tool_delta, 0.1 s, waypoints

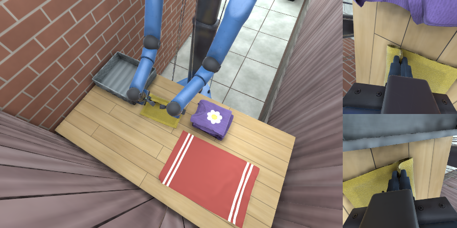R -184 931 541, 18 90 41, 36 -44 82, 6. L 29 929 449, 18 90 40, -36 44 -82, 5. Base. Camera 977, -3 91 41, 100 3 0

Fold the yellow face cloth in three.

R500484513488500500501 L500514514512500500501 B500501500
